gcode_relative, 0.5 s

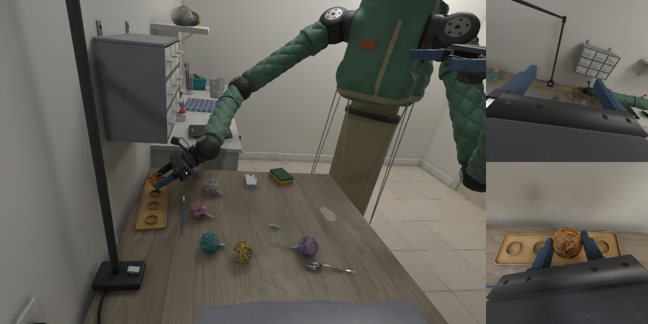R 1014 -372 61, 69 -46 -56, -50 -86 9, 52. L 803 265 540, 70 -71 -7, -71 -70 5, 110. Camera 1479 322 557, -72 -53 -44, -62 78 10

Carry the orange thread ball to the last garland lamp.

T1 G91 G1 X-2.7 Y1.8 Z8.8 A-0.1 B0.1 C0.0 S51.0
T2 G91 G1 X0.1 Y0.0 Z0.0
